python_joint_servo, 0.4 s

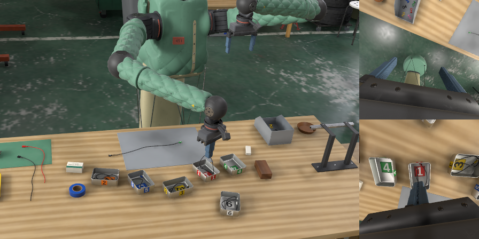R joints 94 30 -93 60 93 -91 8, 1017 -264 96, 0 0 -100, 37 -93 0, 1. L joints 114 35 -86 111 115 -99 79, 631 45 343, 0 0 -100, 0 -100 0, 110. Torso joints 569. Camera 2277 -999 1123, -77 37 -52, 38 92 8
right.servo_j([1.645, 0.527, -1.615, 1.054, 1.626, -1.590, 0.144])
right.gripper.move(0.001)
left.servo_j([1.998, 0.608, -1.494, 1.943, 2.010, -1.733, 1.384])
left.gripper.move(0.110)
torso.move(0.569)

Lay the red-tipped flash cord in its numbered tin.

right.servo_j([1.620, 0.528, -1.636, 1.058, 1.622, -1.551, 1.047])
right.gripper.move(0.003)
